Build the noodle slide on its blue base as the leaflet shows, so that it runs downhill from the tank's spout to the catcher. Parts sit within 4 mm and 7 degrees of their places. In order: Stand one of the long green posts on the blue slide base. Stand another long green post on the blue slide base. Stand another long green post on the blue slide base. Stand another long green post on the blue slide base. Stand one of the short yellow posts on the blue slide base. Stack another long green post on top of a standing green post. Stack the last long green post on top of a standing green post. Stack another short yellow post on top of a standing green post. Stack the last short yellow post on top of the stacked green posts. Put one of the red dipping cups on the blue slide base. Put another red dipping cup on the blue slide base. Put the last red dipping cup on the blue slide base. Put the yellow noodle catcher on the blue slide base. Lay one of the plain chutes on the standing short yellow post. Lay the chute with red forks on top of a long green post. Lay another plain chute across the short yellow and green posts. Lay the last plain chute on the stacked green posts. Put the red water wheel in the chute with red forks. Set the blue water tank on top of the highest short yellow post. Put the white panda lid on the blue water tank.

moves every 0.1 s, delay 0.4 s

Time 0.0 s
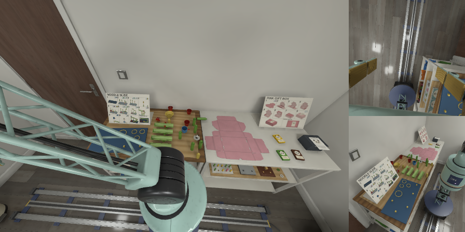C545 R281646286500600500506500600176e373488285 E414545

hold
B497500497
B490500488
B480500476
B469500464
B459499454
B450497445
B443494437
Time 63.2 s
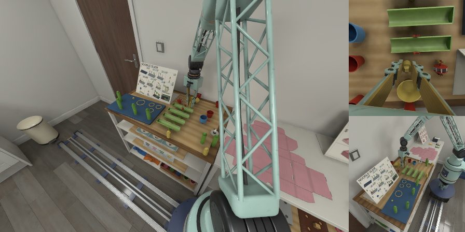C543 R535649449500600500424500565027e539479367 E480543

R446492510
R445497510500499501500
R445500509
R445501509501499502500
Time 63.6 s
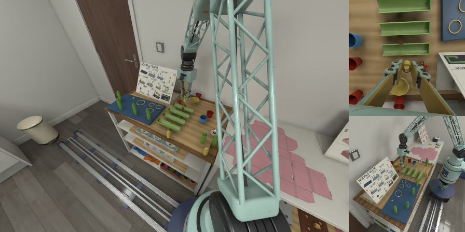C543 R520635452501600500424501565027e533475362 E480543

R445503510501499502500
R445503510
R444503509500499501500
R444502510
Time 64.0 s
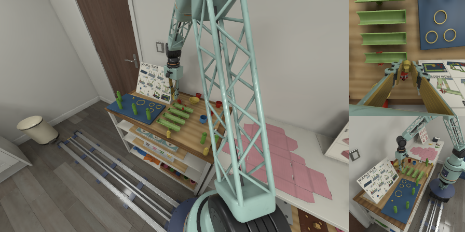C543 R497633456502600499423502564027e520479364 E480543

R445502510501499502500
R445503510501499502500
R445502509501499502500
R445502510
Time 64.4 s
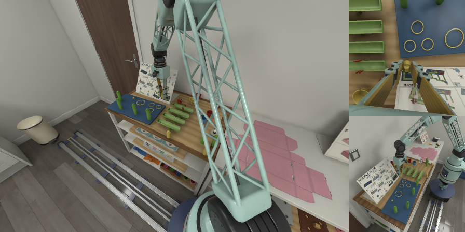C543 R473634460502600499422502563027e508485367 E480543

R446502510501499501500
R445503510
R445503510501499502500
R446503509501499502500
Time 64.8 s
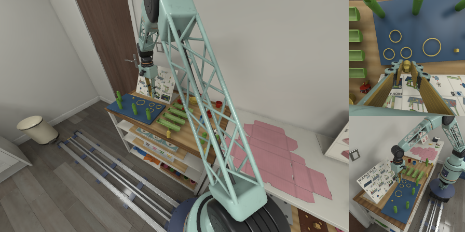C543 R450634464501600499421502562027e495493370 E480543

R449502509
R455503508
R464505507
R472508506501499502500
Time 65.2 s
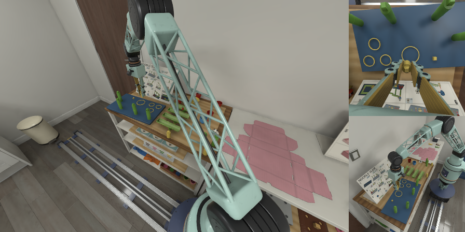C543 R427635468501600499421502561027e481504373 E480543

R483510503
R492510502
R498506501
hold
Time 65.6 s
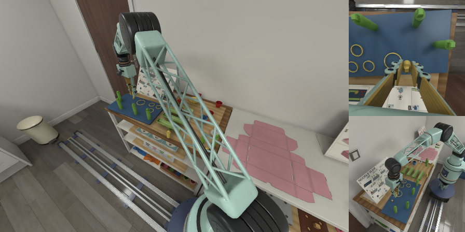C543 R409636471501600499420501560027e470517376 E480543

R501500500
hold
R500500501
R499500505
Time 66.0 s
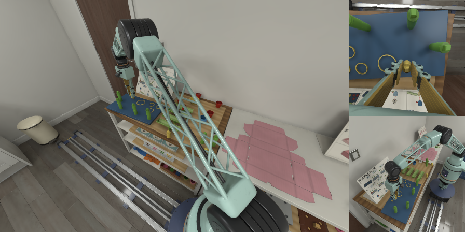C543 R405640471500600500420500560027e467521377 E480543

R498501511
R496503516500500499500
R496504517
R496507513
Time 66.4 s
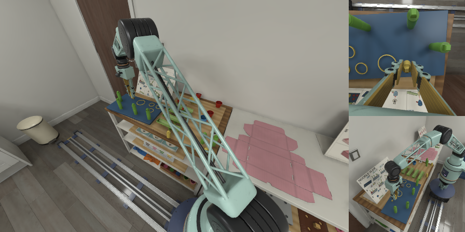C543 R405640472500600500420500560027e468521377 E480543

R498509509
R499508504
R500506502
R500505500
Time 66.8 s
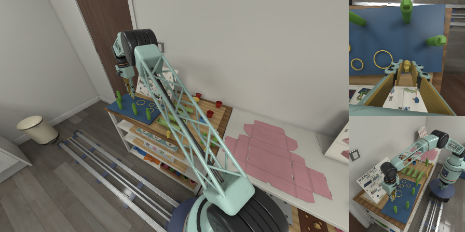C543 R404641478501600499420501560027e466529381 E480543

R500507500
R500507499
R499507500
R499508500
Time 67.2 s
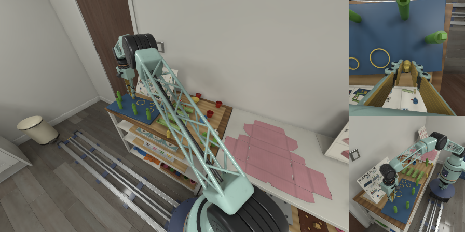C543 R404644480501600500420500560027e465533383 E480543

R500509500
R500506500
hold
hold
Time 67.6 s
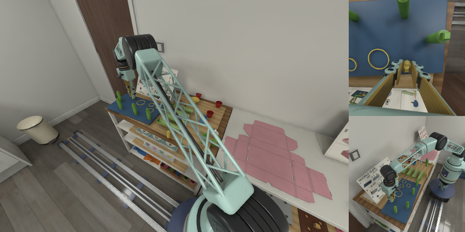C543 R403647480501600500420500560027e465533383 E480543

R500501500500501500517
hold
hold
hold
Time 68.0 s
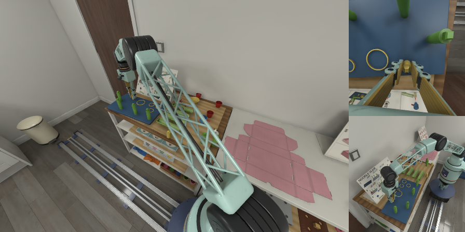C543 R403649480501600500420500560027e465534384 E480543

hold
hold
R500496500
R500489500
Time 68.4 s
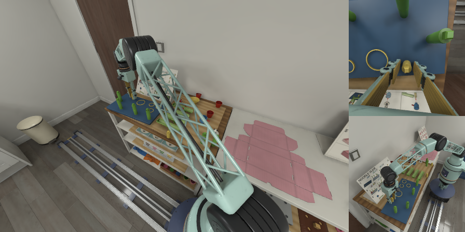C543 R403649480501600500420501560044e465534384 E480543

R500479500
R500470500
R508467494500503500500
R521470483499509499500
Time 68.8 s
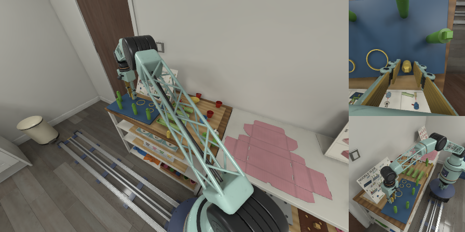C543 R403648480501600500420501560044e465534384 E480543

R533479473499513499506
R540489466498515499500
R544495463498516498500
R545497463498516498500
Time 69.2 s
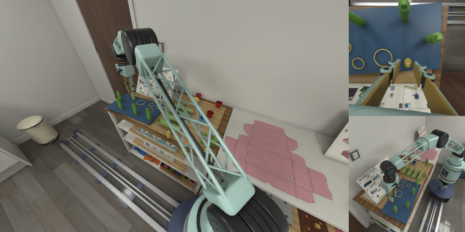C543 R406636478501600500422500563044e467528381 E480543

R545497463497516498500
R545497464497516498500
R544498464497516497500
R544498463497516497500
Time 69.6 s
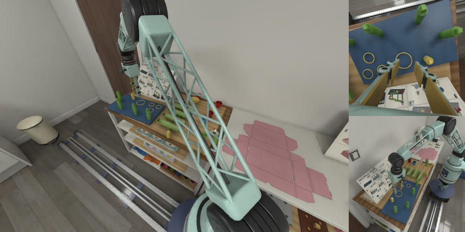C543 R422632464501600500438501579050e477506372 E480543

R544498464497516497500
R545497463497516497500
R545497464497515497500
R545498464498515496500
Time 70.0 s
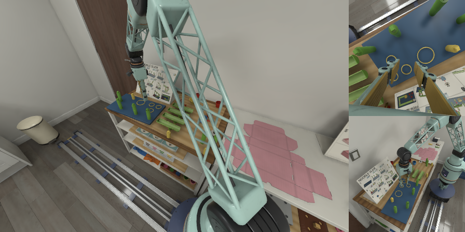C543 R441631448502600498458503591050e488489362 E480543

R544498464498516496500
R544498463497516496500
R544498464497516497500
R544498464498516497500
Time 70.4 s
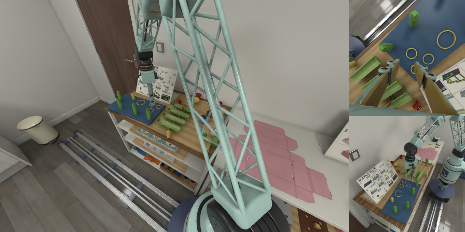C543 R460630433503600496480505598050e498476353 E480543

R545497464498516496500
R544498464498515496500
R544498464498516496500
R544497464498516496500
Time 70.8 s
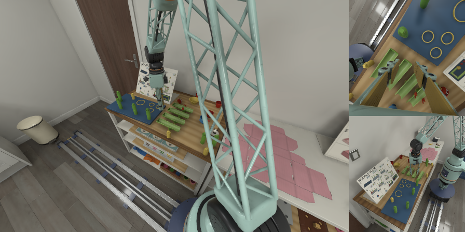C543 R479630417505600494504506600050e508467343 E480543

R545498464498516496500
R544498464498515496500
R544498464498515496500
R544498464498516496500
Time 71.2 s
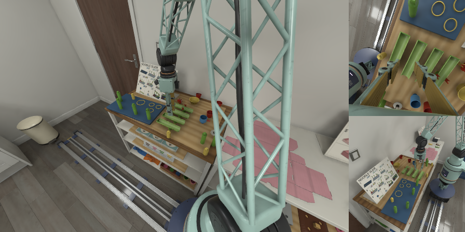C543 R498628402506600493527505596050e518459334 E480543

R545498465499516496500
R545497465499516495500
R543497466499515495500
R539498468498514495500
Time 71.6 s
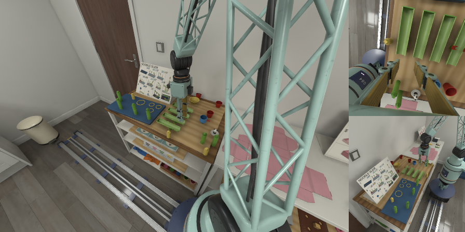C543 R516628386507599491548505587050e528452324 E480543

R534499472498512496500
R528499478499510496500
R522499484499507496500
R515499489499505497500
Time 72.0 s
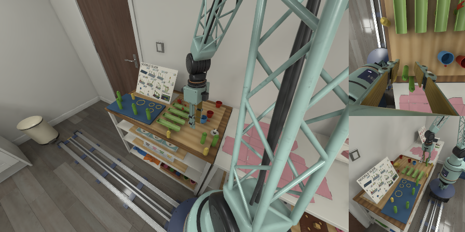C543 R535627371508599489567503574050e537448313 E480543

R509500495
R504499498499501498500
hold
hold
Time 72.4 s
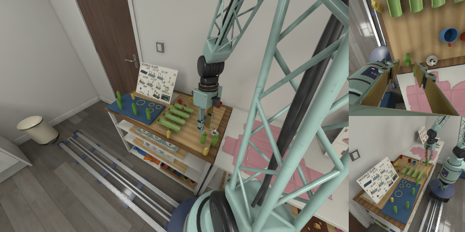C543 R545626362509599488577501564050e542445307 E480543

hold
R499508501
R498517500
R498528501
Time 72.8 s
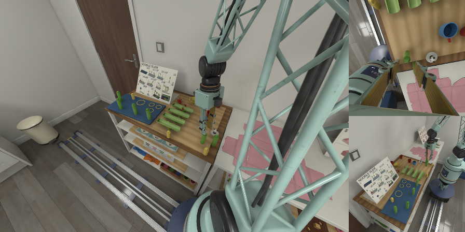C543 R547626361510599487578500563050e543445306 E480543

R499532500
R500532500500500500500
R500526499
R500518500
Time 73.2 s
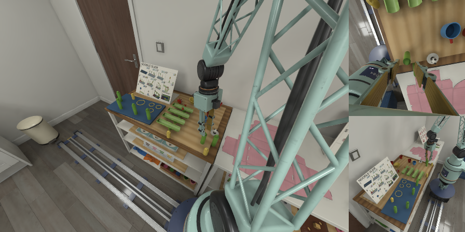C543 R546631361511598486578500563050e542446310 E480543

R500512500
R500506500
hold
hold
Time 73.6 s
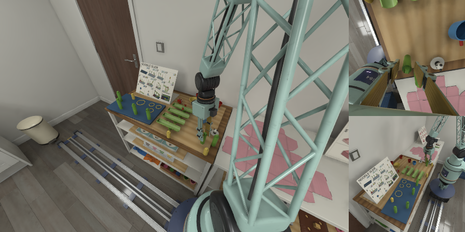C543 R546643361511598486578500563050e541452324 E480543

R500500500500500500471
hold
hold
hold
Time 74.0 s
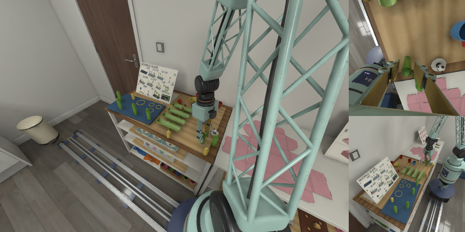C543 R546646361511598486578500563050e540453328 E480543

hold
hold
R500499500
R500494500
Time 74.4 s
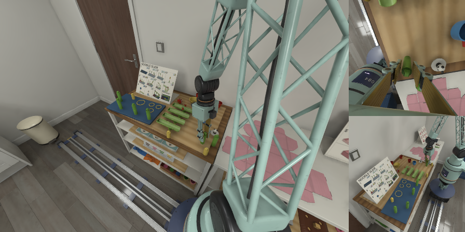C543 R546646361511598486578500563030e540453328 E480543

R499488500
R497479501500498500500
R493472505500496500500
R483467511500495500500
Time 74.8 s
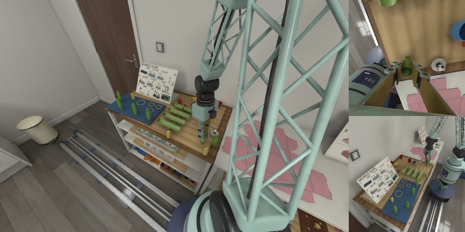C543 R546646361511598486578500563027e540453328 E480543

R472467517500494500500
R462472522499493500500
R458478526499492501500
R455484528499492502500
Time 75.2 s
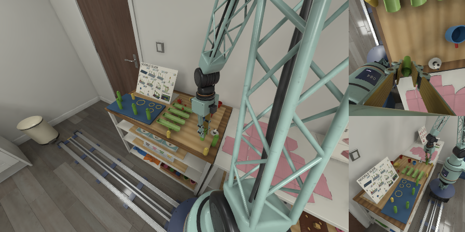C543 R544636362512599487575500566027e540449319 E480543

R455485528499493502500
R454486528500493502500
R454486528500493502500
R454487528501492502500
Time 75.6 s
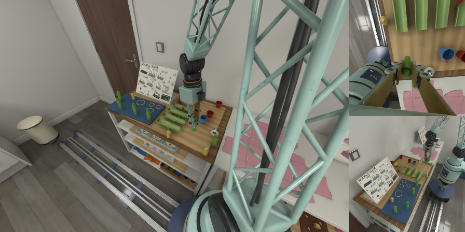C543 R531625371514598488569499572027e534447312 E480543

R454487529501492502500
R454486528500493502500
R454487528500493501500
R454487529500492501500
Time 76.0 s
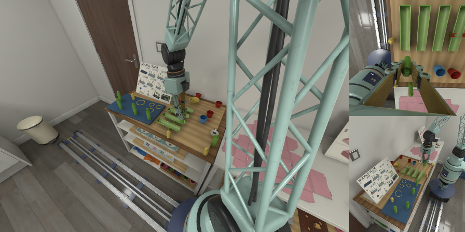C543 R512619382515598489561500579027e526449316 E480543

R455487528501492501500
R458488526501493502500
R461489523501494502500
R468491520501495502500
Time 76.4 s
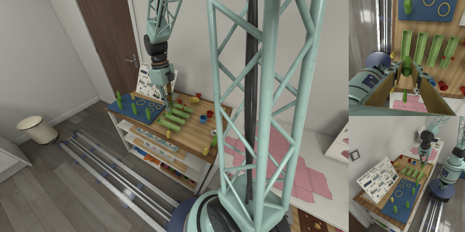C543 R490612395516598490551500586027e517453321 E480543

R475493515500496501500
R483496511501497501500
R489498507
R494499504
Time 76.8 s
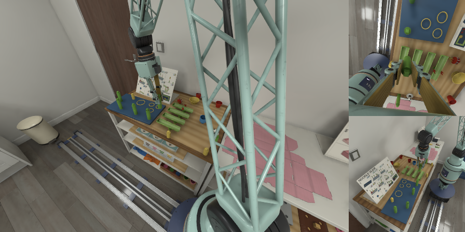C543 R473606406517598492542500591027e508457326 E480543

hold
hold
hold
R494502501
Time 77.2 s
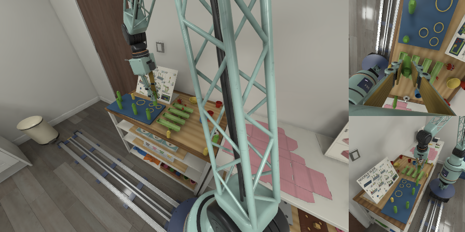C543 R467604410517598493539500592027e504460329 E480543

R486504502
R478507503
R474508504499499500500
R474509505
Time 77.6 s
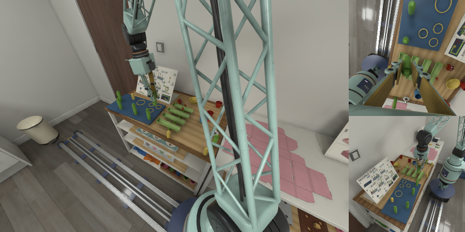C543 R466604410516599494539500592027e504460329 E480543

R478510504
R484511502
R490511502
R495510501
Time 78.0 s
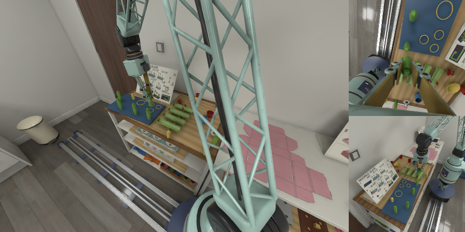C543 R457607411517598493538500592027e499463332 E480543

R499507500500500500500
R500506500
R500507500
R500508500
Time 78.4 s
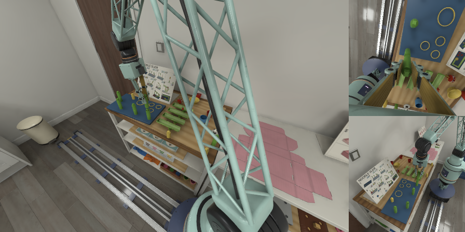C543 R451612413517598492538501592027e494467335 E480543

R500508500
R500508500
R500508500
R500505500
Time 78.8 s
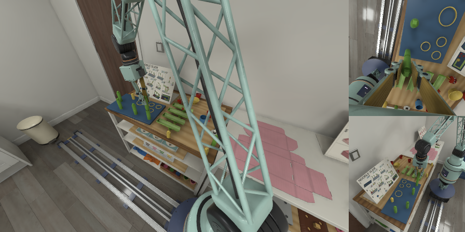C543 R451615413517598492538501592027e493468337 E480543

hold
hold
R500500500500500500517
hold
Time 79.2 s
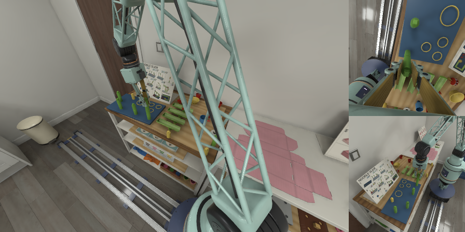C543 R451618413517598492538501592027e492469338 E480543

hold
hold
hold
hold
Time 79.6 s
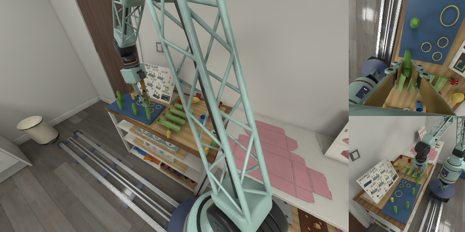C543 R451618413517598492538501592027e492469338 E480543

hold
hold
R500499500
R500493500
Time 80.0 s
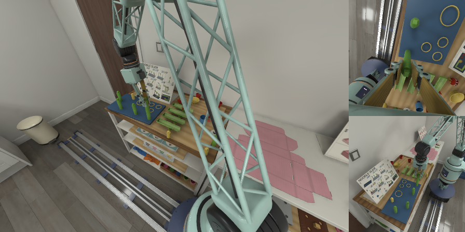C543 R451618413517598492538501592032e492469338 E480543

R500485500
R500475500
R501468499500501500500
R509464496500504500500
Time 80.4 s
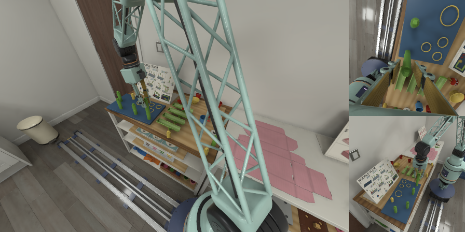C543 R451618412517598492538501592044e492469338 E480543

R520467491500507500500
R534484484500510501500
R544502478500512501506
R550511476500513500500
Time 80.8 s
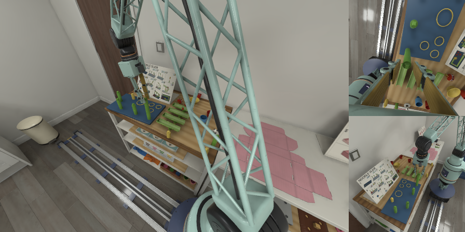C543 R451607412516598493539500592044e494466334 E480543

R550511476500514500500
R550511476500514500500
R550511477499514499500
R550511476499513499500
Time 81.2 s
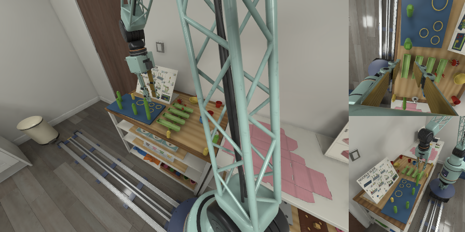C543 R466602405514599491553500585044e505458326 E480543

R550511477499513499500
R550510476500514499500
R549511477500514498500
R550511476499513498500
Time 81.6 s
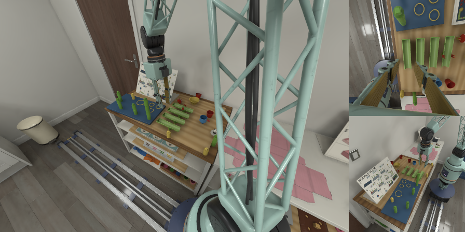C543 R487607395510599490569500572050e517452319 E480543

R550511477499513498500
R550511477499514498500
R549511476499514498500
R549512477499513498500
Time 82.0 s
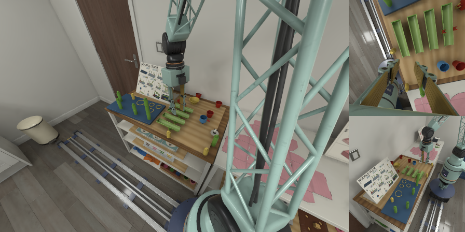C543 R506611386507599488581501559050e527448313 E480543

R550511476499513498500
R550511476499513497500
R550511477499513497500
R546511479498512497500
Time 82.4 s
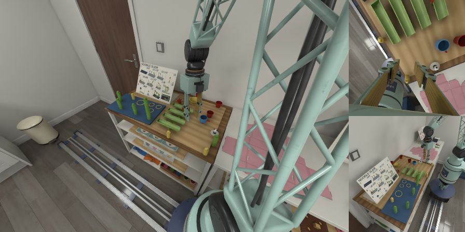C543 R529617375504599486592502539050e537446309 E480543

R542510481498511497500
R534511484498509496500
R526511488499507496500
R516512494499505497500
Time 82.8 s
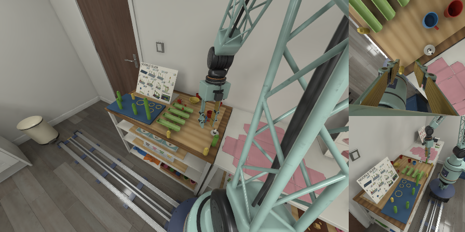C543 R550621365500599485598503520050e546445306 E480543

R508511497499503498500
R502507500
hold
hold
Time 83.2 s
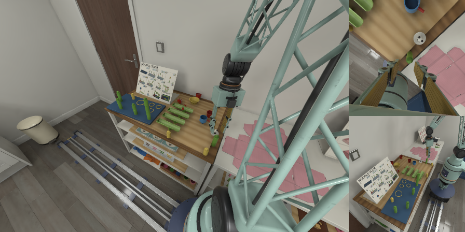C543 R563626359499599483600502507050e553445306 E480543

R501500500500500499500
hold
R500500500
R500501501
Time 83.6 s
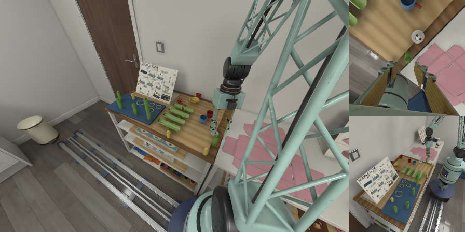C543 R564628358500598483600501505050e554446310 E480543

R500508501
R500517501
R500526500
R500531499
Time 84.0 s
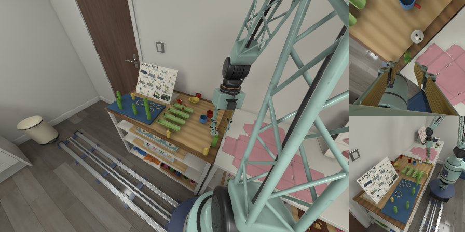C543 R565629358501598482600500505050e554446310 E480543

R500531500
R500526501
R500518500
R500512499
